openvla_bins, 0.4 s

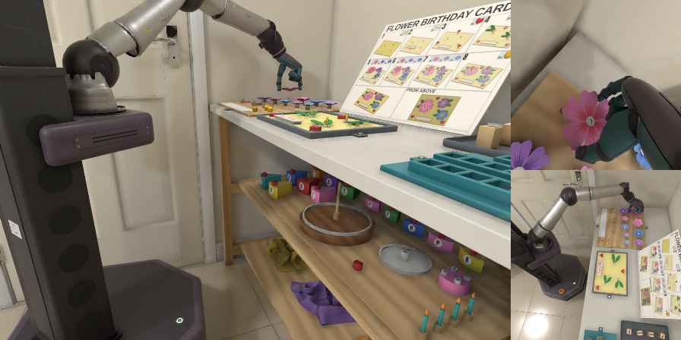R 142 -340 1199, 1 95 32, 94 -12 32, 53, tips 15 0 124, 15 94 125, 7 44 69, -10 41 61, -21 40 55. Base. Camera 901, 0 -95 -31

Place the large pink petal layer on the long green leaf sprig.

130 151 58 128 128 128 102 128 128 128 128 128 128 128 128 128 128 128 128 128 128 128 128 128 128
